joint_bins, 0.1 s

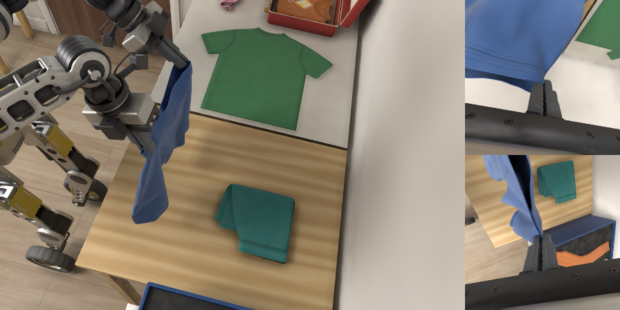R joints 128 23 -107 79 108 -85 -38, 531 -109 1223, 33 0 -94, 94 0 33, 3. L joints 108 37 -82 109 66 -88 -110, 527 120 1215, 72 0 -69, 0 100 0, 2. Torso joints 453. Base. Camera 729 -440 1836, -5 50 -86, 97 23 8

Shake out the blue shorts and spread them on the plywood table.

125 123 124 120 123 137 124 0 124 127 125 121 116 138 126 0 128 128 128 128
